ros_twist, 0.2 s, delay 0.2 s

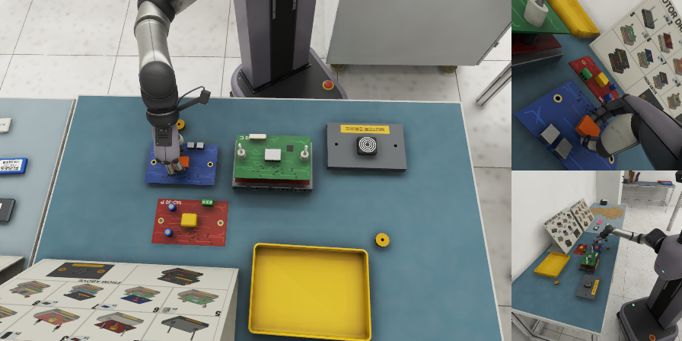R 339 -504 23, 0 0 -100, 86 -51 0, 21, tips 13 22 104, 20 55 106, 5 55 105, -9 36 47. Base. Camera 717 -472 775, -34 13 -93, 47 88 -5

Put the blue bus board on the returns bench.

twist: {linear: {x: -0.004, y: -0.001, z: -0.003}, angular: {x: 0.00, y: 0.00, z: 0.00}}
gripper: {position: 0.006}
thumb: {thumb_x: -0.005, thumb_y: -0.022, thumb_z: 0.014}
index: {index_x: 0.002, index_y: 0.011, index_z: 0.008}
middle: {middle_x: 0.000, middle_y: 0.013, middle_z: 0.008}
ring: {ring_x: 0.000, ring_y: 0.000, ring_z: 0.000}
cmd_vel: {linear: {x: 0.000, y: 0.000}, angular: {z: 0.00}}
